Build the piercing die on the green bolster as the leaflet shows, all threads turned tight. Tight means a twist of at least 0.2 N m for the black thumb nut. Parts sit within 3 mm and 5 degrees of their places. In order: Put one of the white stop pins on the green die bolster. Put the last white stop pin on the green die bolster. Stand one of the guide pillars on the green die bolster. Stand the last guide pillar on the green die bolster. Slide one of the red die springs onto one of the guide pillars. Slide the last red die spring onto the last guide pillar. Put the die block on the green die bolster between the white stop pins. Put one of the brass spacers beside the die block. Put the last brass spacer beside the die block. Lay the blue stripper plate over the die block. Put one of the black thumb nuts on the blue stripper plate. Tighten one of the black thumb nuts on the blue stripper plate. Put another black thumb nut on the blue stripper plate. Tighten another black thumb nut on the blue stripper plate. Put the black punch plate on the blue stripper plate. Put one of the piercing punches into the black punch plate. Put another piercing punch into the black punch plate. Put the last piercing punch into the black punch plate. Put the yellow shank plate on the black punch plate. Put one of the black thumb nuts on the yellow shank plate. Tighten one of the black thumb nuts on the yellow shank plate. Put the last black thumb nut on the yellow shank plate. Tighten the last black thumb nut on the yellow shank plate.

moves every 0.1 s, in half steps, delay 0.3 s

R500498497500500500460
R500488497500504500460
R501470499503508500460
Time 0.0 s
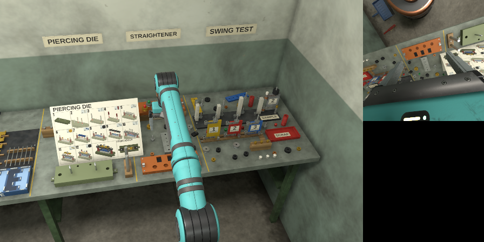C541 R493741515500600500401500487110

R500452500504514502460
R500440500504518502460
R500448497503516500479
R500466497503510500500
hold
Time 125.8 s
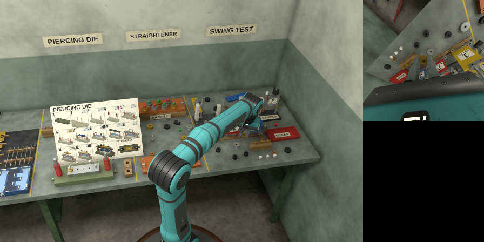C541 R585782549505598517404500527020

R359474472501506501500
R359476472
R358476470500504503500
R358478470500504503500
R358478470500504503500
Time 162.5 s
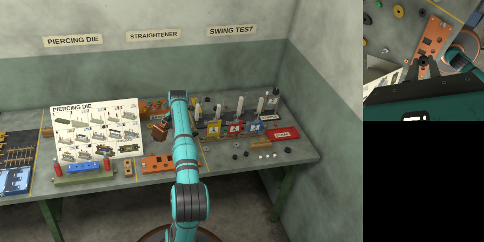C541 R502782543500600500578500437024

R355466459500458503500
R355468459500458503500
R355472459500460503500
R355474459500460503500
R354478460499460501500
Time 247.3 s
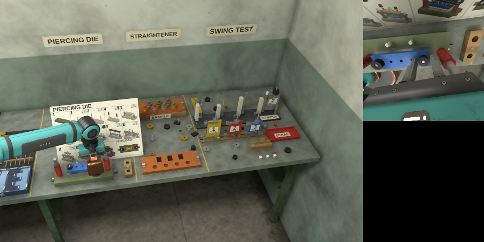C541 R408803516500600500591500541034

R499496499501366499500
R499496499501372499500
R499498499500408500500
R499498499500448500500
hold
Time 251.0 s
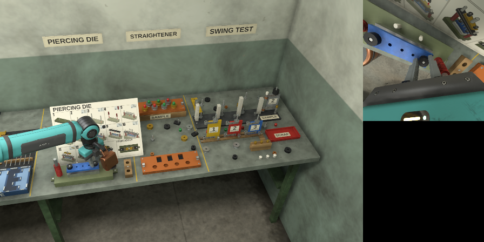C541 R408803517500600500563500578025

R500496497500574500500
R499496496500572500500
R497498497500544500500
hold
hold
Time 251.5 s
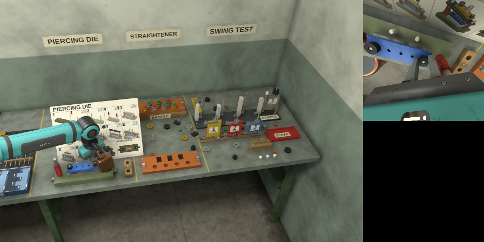C541 R408803517500600500580500560024

hold
hold
R499496499500500500500
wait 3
R499496499500500500514
hold
hold
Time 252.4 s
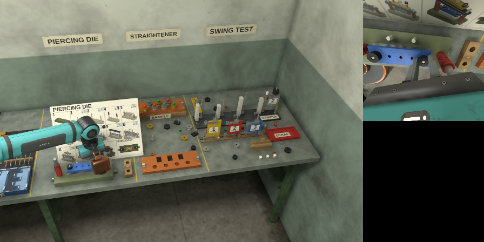C541 R408803517501600500586499550024

hold
R497490497
R497472497
R497462497500502500500
R497468497
hold
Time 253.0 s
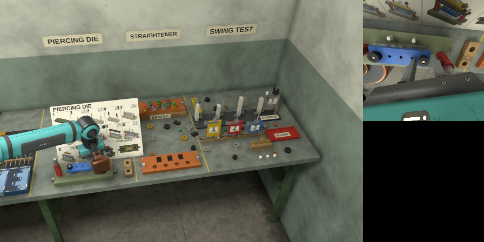C541 R408803517500600500586500550038

hold
R499494499
hold
hold
hold
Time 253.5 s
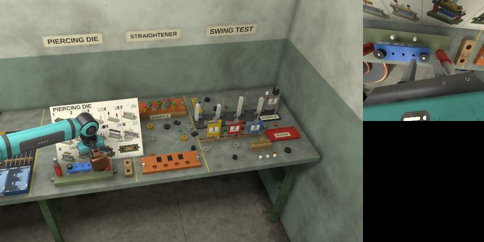C541 R408799517500600500587500549038

R494464497497492500500
R487430495494484497500
R472392497489476494500
R458374502489472491500
R442372514487470490500
R432374527487468490500
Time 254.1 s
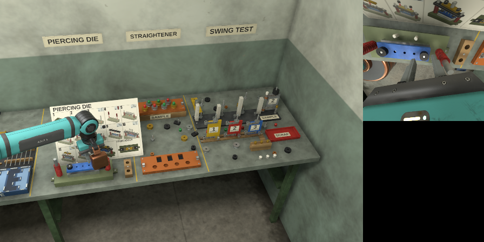C541 R408794517501600499585500552038

R424384545486468488500
R421394562488468487518
R423406579489468488500
R426414593490468487500
R431424605490466487500
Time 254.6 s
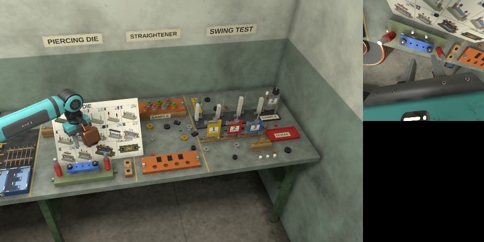C541 R397770520509599491572500569038

R438434615492466486500
R444442623492468486500
R451450631492468486500
R459460636493468484500
R466470641495468486500
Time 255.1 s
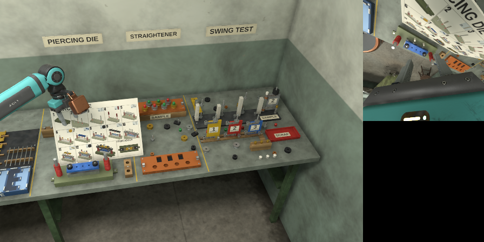C541 R382753540521597486554500584056

R473480642496468484500
R481492645496468484500
R491506647498468483500
R500522647498466483500
R513542640498466483500
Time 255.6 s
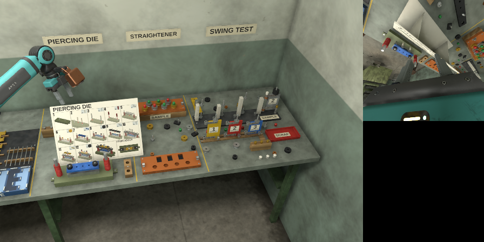C541 R374745568534593487534500594056

R523562631498468483500
R532584617500470483500
R536600598502474484500
R538614577502480490500
R538624560
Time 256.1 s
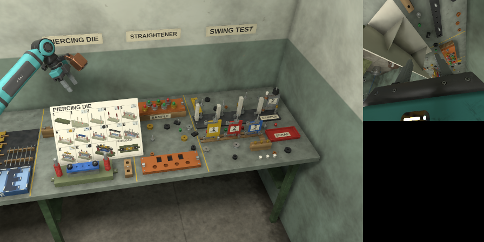C541 R375750597546588494511501599056

R537636545
R532640530
R526642519501500499500
R520640512
R513626505
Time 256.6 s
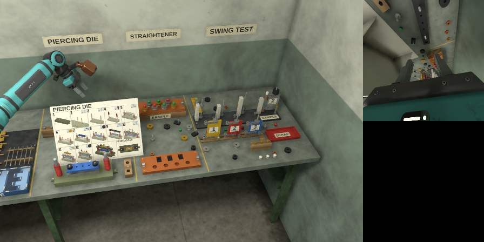C541 R383774614552585500499500600056

R507606502
R501568499
hold
hold
hold
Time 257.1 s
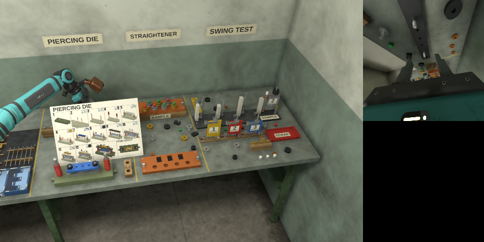C541 R387802617553585500499500600056

R499498499
hold
hold
R497512497
R494530497500502500500
R494544497
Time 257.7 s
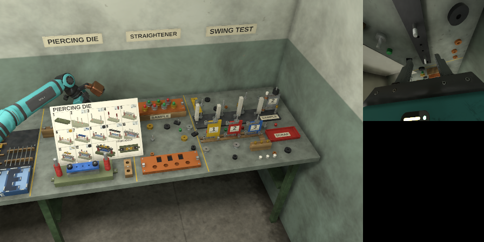C541 R387806617553585501499500600056

R496550498
R499550499
R499548499
R499534499
hold
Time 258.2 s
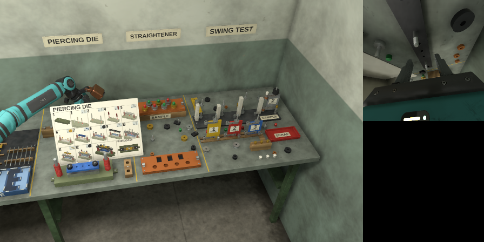C541 R387813617553585500500500600056

hold
hold
R499496496500500500460
R499496496500500500460
R500496497500500500460
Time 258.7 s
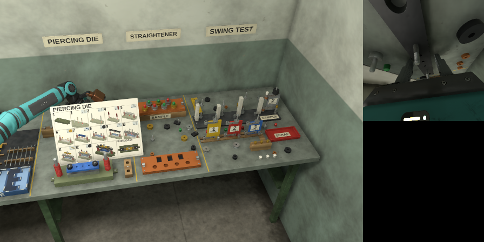C541 R387820617553585500500500600056

R499496499500500500490
R499496499500500500490
R499496499500500500490
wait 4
R499466499
R499432499
R500388497501498499500
R496352493501496499500
R496340493501494499500
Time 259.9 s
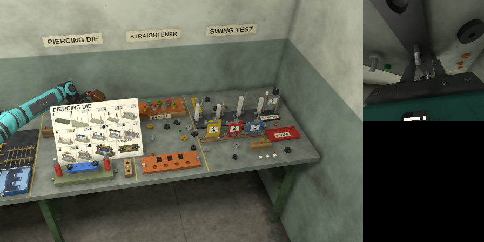C541 R387820617552585500500500600040

R496340490
R499346484500496497500
R500350477500496497500
R501352463501496499500
R502356451501496499500
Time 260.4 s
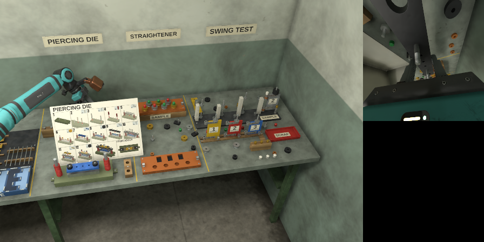C541 R387795616552586501497500600040

R504364432501496499500
R506374417500496497500
R506388397501496499500
R507404386501496499500
R507420374501494499500
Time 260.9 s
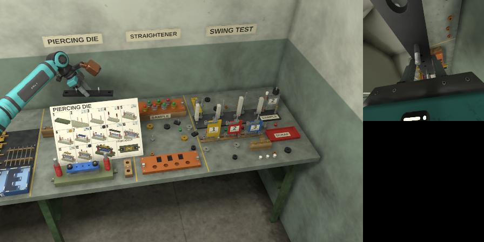C541 R388767609552585503494500600040

R507436366
R509450359500496497500
R509460356499496499500
R507470354
R507480354500496500500
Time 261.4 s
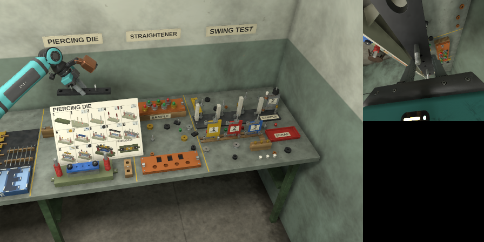C541 R390750586552585505491500600040

R507488354500496500500
R509494353501496499500
R507504354501496499500
R507514354500496500500
R507528360499496499500
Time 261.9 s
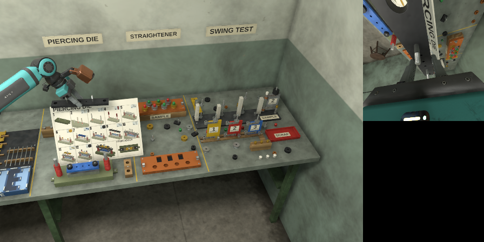C541 R392746558552585507488500599040

R507544366499496499500
R505566381
R502586398500496500500
R501608426500496500500
R500618450500496500500
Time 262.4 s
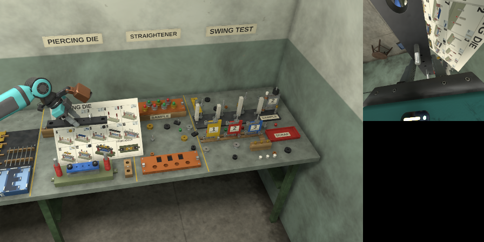C541 R394751529552585508484500599040

R498612472
R496594484500498500500
R496558493
R496526496
hold
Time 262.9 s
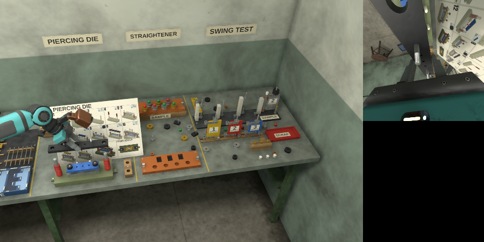C541 R395774515552585510482500598040

hold
hold
hold
R494492497
R494494497
R494498497499498499500
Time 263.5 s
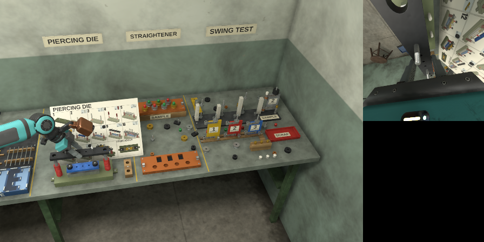C541 R395782514551585510481500598040

R494502497
R497506497
R497506497501500499500
R497506497
R497506497
R497506497
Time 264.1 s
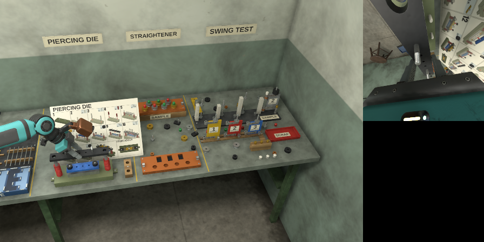C541 R395784514551585510480501598040

R497506497
R497506497
R497506497
R497506497
R497506497
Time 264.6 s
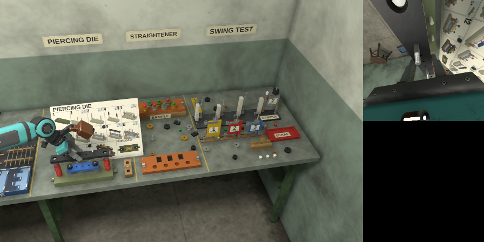C541 R395787514552585510481500598040

R496506498
R496506498
R496506498
R497506497
R497506497
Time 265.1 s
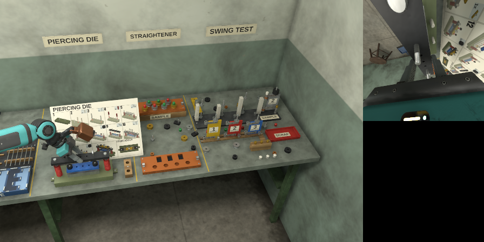C541 R395790514552585510480500598040

R497506497
R497506497
R497506497
R497506497
R497504497
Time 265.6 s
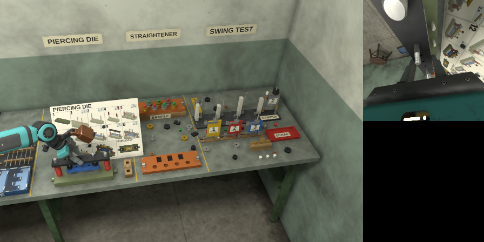C541 R395793514552585510480500598040

hold
hold
R497492497
hold
hold
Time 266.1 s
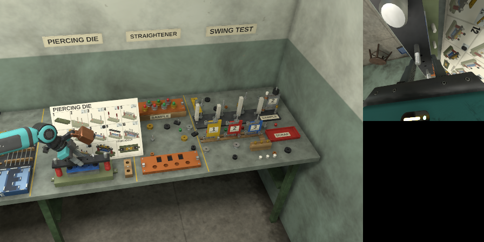C541 R395795514552585510480500598040

hold
hold
hold
R499498499500500500511
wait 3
R497486497
R490462493500500503500
R471440487498502504500
R435428479498504510500
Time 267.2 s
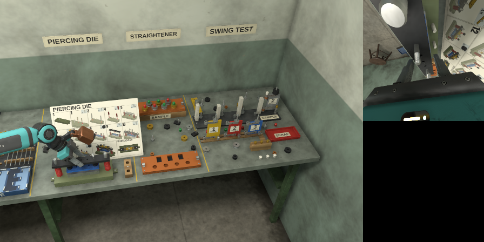C541 R395795514552585510480500598051

R406428483497504511500
R386426493497504514500
R380428510497504514500
R379428527498504516500
R380432543498506516477
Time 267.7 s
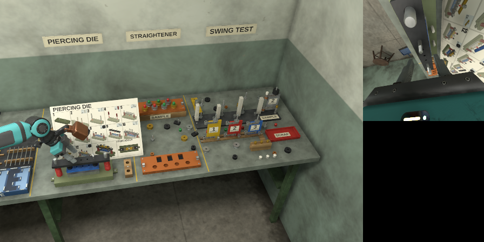C541 R387785512548587509482500598051

R384434556498506516500
R387436564497506517500
R391440574497504517500
R395444581497504517500
R401450590498504516500
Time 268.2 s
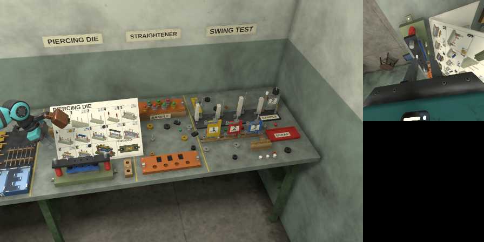C541 R363771518540592506485500599028

R405458597498506516500
R409466604500506517500
R414476613500506517500
R424490620500504517500
R435508623498504516500
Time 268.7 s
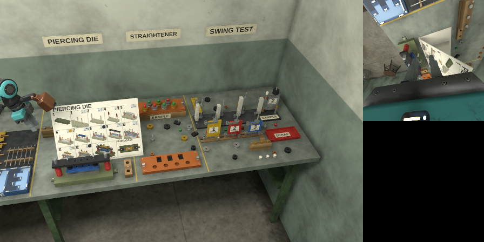C541 R342760534530595503489500599028

R448532625498504516500
R464554618498506516500
R478576607500506517500
R494596592501506516500
R504610574501504516500
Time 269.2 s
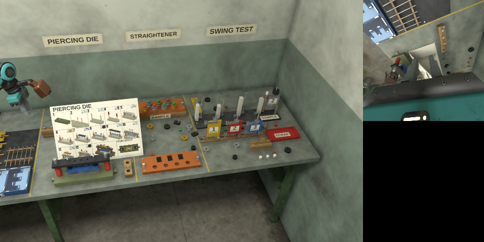C541 R328759558520598501492501600028

R510622557501504516500
R512628541501504516500
R509624527500506514500
R507610516501504513500
R503582506500504508500
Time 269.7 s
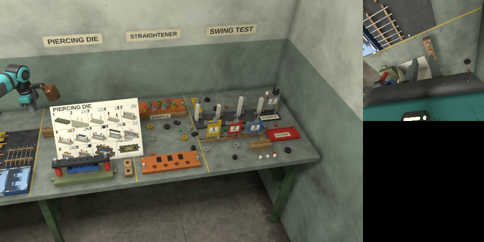C541 R327779577509600500496501600028

R499548501
R499520499
R499504499
hold
hold
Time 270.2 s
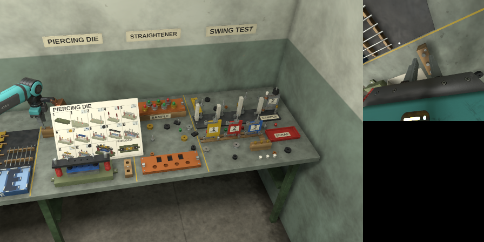C541 R328800581500600500499500600028

R500510497501500501500
R500522497
R500534497
R500534497
R500526497
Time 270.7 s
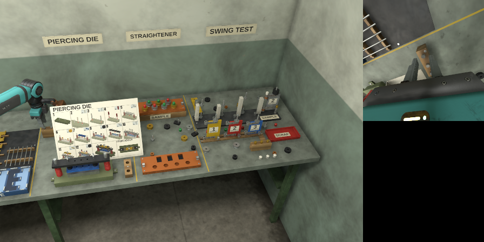C541 R328802581500600500499500600028

hold
R499504499
hold
R499498499500500500472
hold
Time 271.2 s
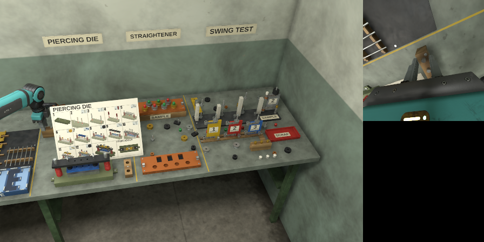C541 R329808581500600500499500600028

hold
hold
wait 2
R497468497
R497440497
R497412497
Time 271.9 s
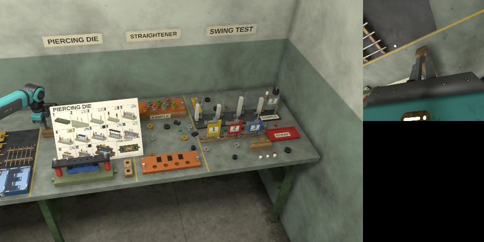C541 R329808581499600500499500600011

R497400497
R499388499
R500378497
R502366496
R504358493
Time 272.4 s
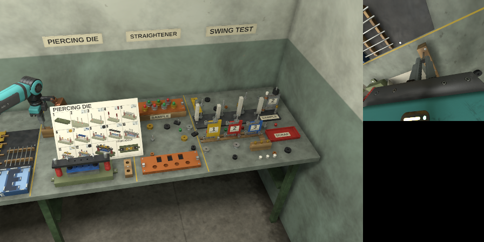C541 R328795581500600500499500600011

R510356485
R517358475
R531366460
R545378443
R564404422
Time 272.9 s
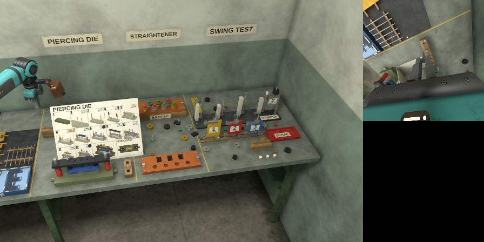C541 R330768580500600500499500600011

R577430407
R586462396
R590486391
R590506389
R591520387
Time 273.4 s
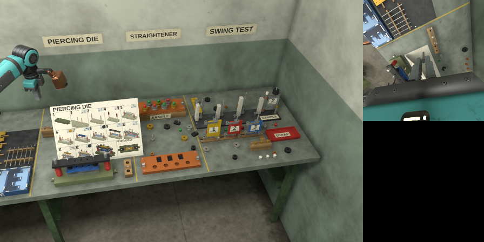C541 R341747567499600500499500600011

R591532390500498497500
R590542391
R587550394
R584556397
R583560398
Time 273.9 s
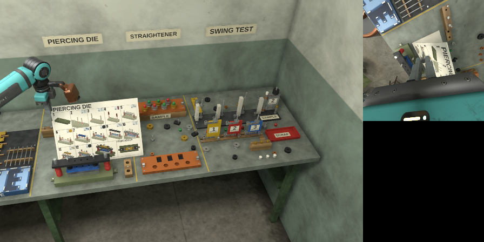C541 R360750545499600500498500600011

R581566400
R580574404
R573578411
R557580429
R539576448
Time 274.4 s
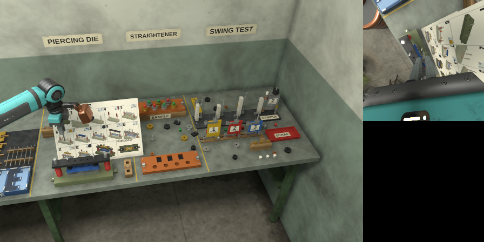C541 R377763524500600500498500600011

R522554471
R509528486500500500500
hold
hold
hold
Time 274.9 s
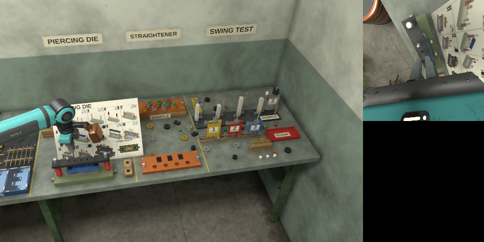C541 R387778513500600500498500600011

hold
R499498496
R497500494
R497504494
R499508496
R499510499
R499512499
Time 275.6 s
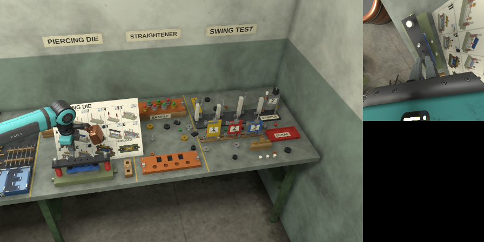C541 R387779512500600500498500600011

R499512499
R497512497
R497512497
R497512497
R499512499
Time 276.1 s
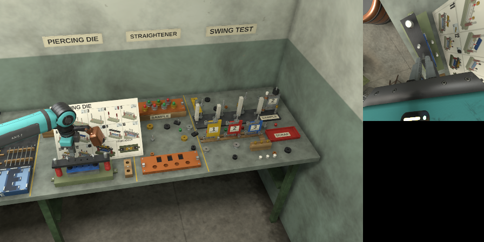C541 R387782512500600500498500600011

R500512497
R500512497
R499512499
R499512499
R499514499
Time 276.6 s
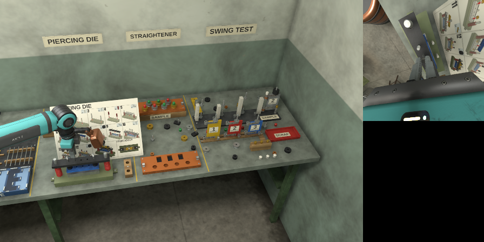C541 R387785512500600500498500600011

R497514497
R497512497
R497512497
R499512499
R499512499
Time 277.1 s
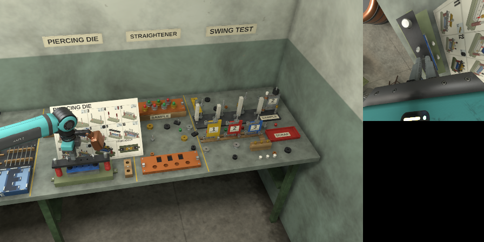C541 R387788512500600500498500600011

R499512499
R499512496
R499512496
hold
R499502499
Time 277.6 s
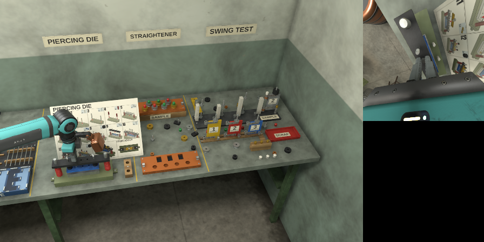C541 R387791512500600500498500600011

R499500499499500501500
hold
hold
hold
R499496499
hold
